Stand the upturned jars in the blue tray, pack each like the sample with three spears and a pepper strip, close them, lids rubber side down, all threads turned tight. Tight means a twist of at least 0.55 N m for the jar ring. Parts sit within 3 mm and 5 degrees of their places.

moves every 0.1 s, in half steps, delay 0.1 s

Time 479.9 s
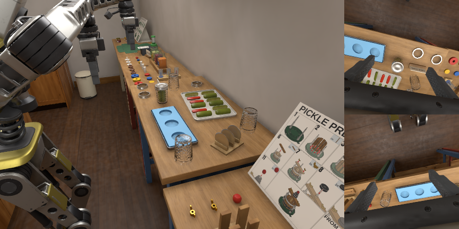C531 R431566422500600500470500595110e435524351 L446561509500600500470500595110e381522535

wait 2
L504504498500502497500
L510510497498506496500
L515518496497512493500
L524524495498516489500
L527528493498520486500
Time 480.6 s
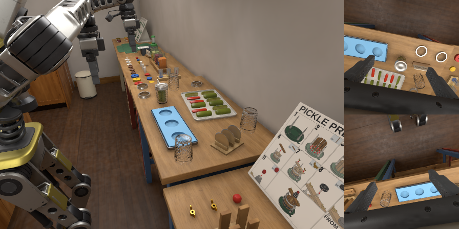C531 R431566422500600500470500595110e435524351 L449564508504600499476502597110e381523536

L531532491496524482500e504532515
L537536487495528479500e504538518
L541538485496532475500e502538518
L544538480497536470500e499540519
L546538477497538466500e498546520
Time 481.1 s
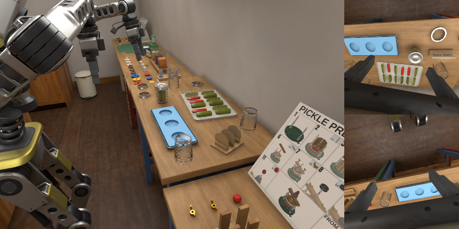C531 R431566422500600500470500595110e435524351 L459574505523597491504508600110e382531539

L549534474499540460500e494552523
L547526472500544456500e492554521
L543518467502546452500e488554521
L540510465504546446500e482556522
L535498466506544440500e476560522
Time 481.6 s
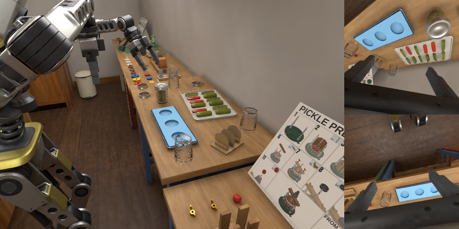C531 R431566422500600500470500595110e435524351 L472581497554581476546496589110e381545545

L531480463509542437500e476558520
L527460460509538433500e482546514
Re500502500 L523440458513534428500e483534510
L519418464531536416500e485520507
L514404473557534408500e488498506
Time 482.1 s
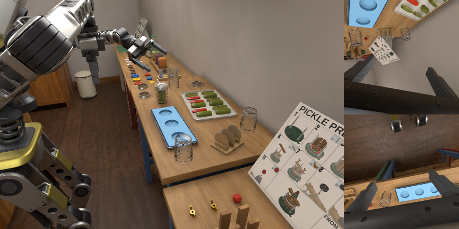C531 R431566422500600500470500595110e435524351 L479571486581540457558450564110e376559549

L503402475574530405500e494484505
L490406466584528405500
L473414456586528404500
L457428444588530403500
L444444437588530403500
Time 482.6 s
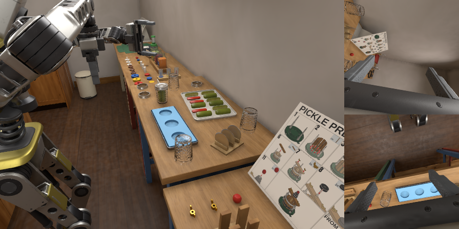C531 R431566422500600500470500595110e435524351 L476545476582497443490401490110e374556550

L433466432589532404500
L423486432588534406500
L417508437585536406500
L417532445584538408500
L420550457582540411500
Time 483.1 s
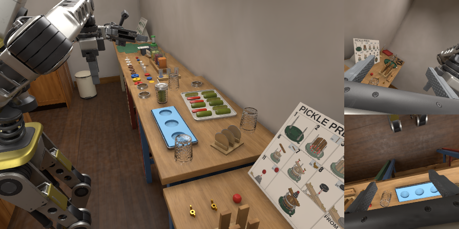C531 R431566422500600500470500595110e435524351 L456541458551495414415481451110e372549550

L424566472580542417500e493478500
L431580487577544420500e489476502
L439586503574546425500e494480498
L447588519574548432500e493482500
L455588534572550438500e493482500
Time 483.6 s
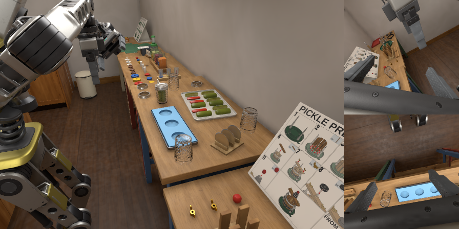C531 R431566422500600500470500595110e435524351 L435564455520540411433572517110e369543551

L466584547567550445500e494482498
L475578558564548452500
L482568566562544459500
L488558571559542463500
L493548571556540471500
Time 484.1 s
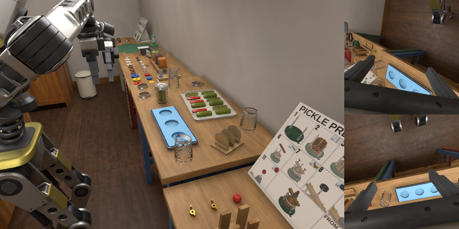C531 R431566422500600500470500595110e435524351 L429583469514577438483564575110e367540551

L497538569552538476500
L501528567547534480500
L502522566543528484500
L502516558538524488500
L502510551531522491500
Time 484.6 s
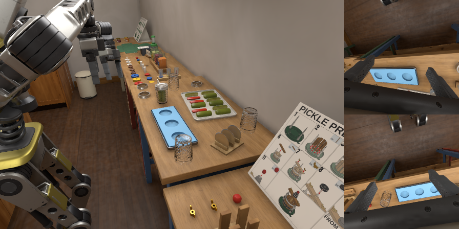C531 R431566422500600500470500595110e435524351 L428592488517595473522523595110e365538551

L501506543526518494500
L503502534522512496500
L502500524517508497500
L501500516510506497500
L500500507504504498500
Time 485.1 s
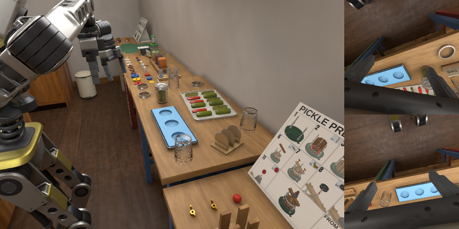C531 R431566422500600500470500595110e435524351 L429593498519598491535501594110e365537551

L500500503
hold
hold
B503500497
B512500487
B525499472
